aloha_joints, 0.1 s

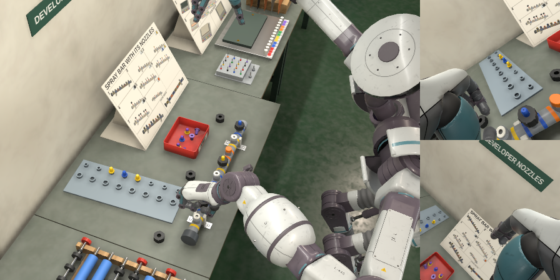R joints 147 47 -62 105 83 -108 54, 682 -195 501, 0 0 -100, 100 0 0, 119, tips 21 -14 152, 30 130 154, 6 130 155. L joints 146 73 -110 126 65 -55 48, 690 283 120, 7 -2 -100, -97 25 -7, 11, tips 24 -36 133, 26 -81 135, 8 -54 93. Torso joints 269. Base. Camera 605 1161 1398, 4 -68 -73, -99 -10 4
[2.549, 1.278, -1.912, 2.199, 1.130, -0.957, 0.830, 0.09, 0.024, -0.036, 0.133, 0.026, -0.081, 0.135, 0.008, -0.054, 0.093, 2.565, 0.815, -1.084, 1.832, 1.442, -1.882, 0.949, 1.00, 0.021, -0.014, 0.152, 0.030, 0.130, 0.154, 0.006, 0.130, 0.155, 0.269, 0.000, 0.000, 0.000]

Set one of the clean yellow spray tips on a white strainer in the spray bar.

[2.561, 1.277, -1.894, 2.195, 1.162, -0.978, 0.812, 0.10, 0.024, -0.036, 0.133, 0.026, -0.080, 0.135, 0.008, -0.054, 0.093, 2.565, 0.814, -1.085, 1.831, 1.442, -1.881, 0.949, 1.00, 0.021, -0.014, 0.152, 0.030, 0.130, 0.154, 0.006, 0.130, 0.155, 0.269, 0.000, 0.000, 0.000]
